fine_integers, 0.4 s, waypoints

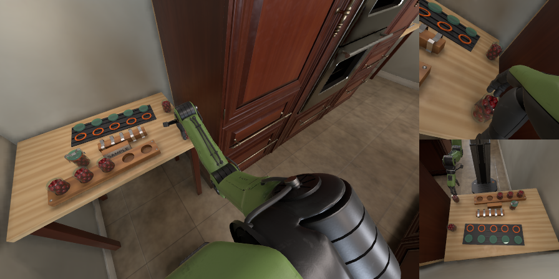R 638 -236 116, -1 0 -100, 97 -24 -1, 85, tips 15 -4 125, 24 96 125, 7 96 125, -10 41 65. Base. Camera 113 -44 698, 52 -36 -77, -57 -82 0
63787,-23564,11563,-24650,-19350,94,8500,1490,-354,12455,2424,9642,12541,663,9650,12531,-983,4066,6547,0,0,0

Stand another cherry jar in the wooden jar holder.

68291,-26990,11293,-25283,-18643,67,8474,1459,-312,12443,2421,9661,12538,659,9668,12531,-983,4057,6524,3,0,0
